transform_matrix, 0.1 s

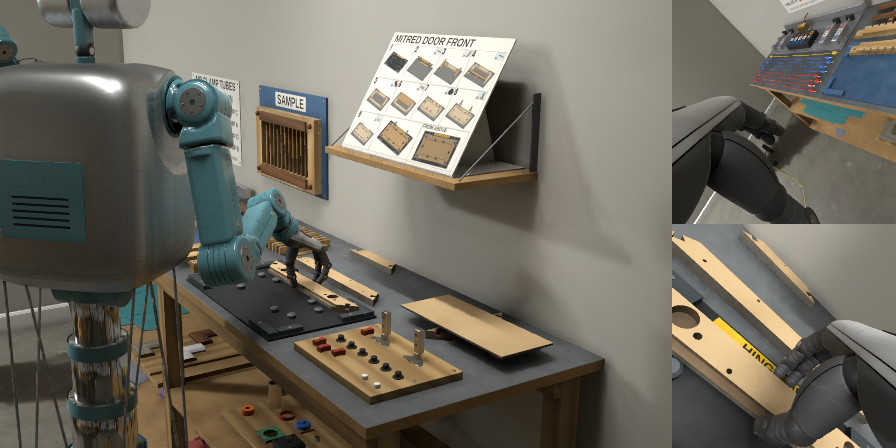R 334 -361 16, 1 1 -100, 70 -71 0, 44, tips 15 17 124, 21 76 126, 4 76 125. L 382 380 362, 0 0 -100, -94 -34 0, 96, tips 15 12 123, 21 -106 124, 4 -106 125. Base. Camera -1521 -893 656, 94 23 -25, 24 -97 0
right matrix: 0.712 0.702 0.012 0.334 0.702 -0.712 0.006 -0.361 0.013 0.004 -1.000 0.016; gripper: 0.044; thumb: 0.015 0.017 0.124; index: 0.021 0.076 0.126; middle: 0.004 0.076 0.125
left matrix: 0.337 -0.942 -0.001 0.382 -0.942 -0.337 -0.003 0.380 0.002 0.002 -1.000 0.362; gripper: 0.096; thumb: 0.015 0.012 0.123; index: 0.021 -0.106 0.124; middle: 0.004 -0.106 0.125
base: 0.000 0.000 0.000

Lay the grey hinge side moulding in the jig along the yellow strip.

right matrix: 0.712 0.702 0.012 0.334 0.702 -0.712 0.006 -0.361 0.013 0.004 -1.000 0.032; gripper: 0.052; thumb: 0.015 0.011 0.124; index: 0.021 0.082 0.126; middle: 0.004 0.082 0.125
left matrix: 0.337 -0.942 -0.001 0.381 -0.942 -0.337 -0.003 0.380 0.002 0.002 -1.000 0.362
